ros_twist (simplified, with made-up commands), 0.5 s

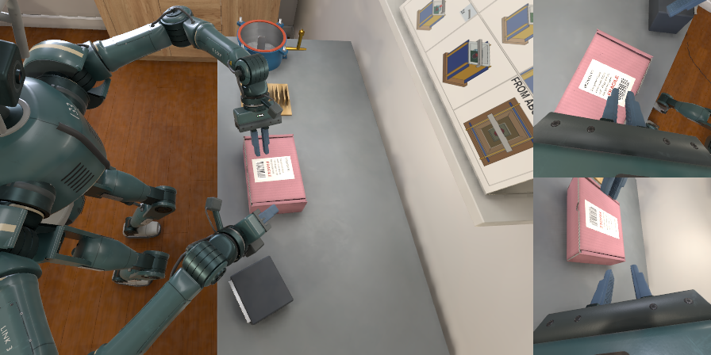R 563 -141 169, 59 63 -50, 54 15 83, 31. L 553 48 150, 17 -48 -86, -95 -32 -1, 14. Base. Camera 494 -372 795, 10 46 -88, 99 -2 10

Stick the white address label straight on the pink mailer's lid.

right_twist: {linear: {x: 0.001, y: 0.001, z: 0.000}, angular: {x: 0.00, y: 0.00, z: 0.00}}
right_gripper: {position: 0.080}
left_twist: {linear: {x: -0.024, y: 0.185, z: 0.064}, angular: {x: -0.28, y: -0.11, z: 0.17}}
left_gripper: {position: 0.076}
cmd_vel: {linear: {x: 0.000, y: 0.000}, angular: {z: 0.000}}
